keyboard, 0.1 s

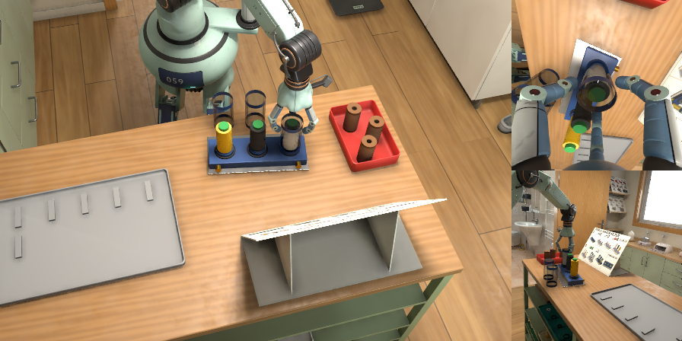R 109 1128 924, 0 100 -1, -8 -1 -100, 64, tips 0 -40 147, 35 20 147, -35 20 147. Base. Camera 1276, 1 83 56, 100 -1 0

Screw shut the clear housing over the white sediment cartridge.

> q6
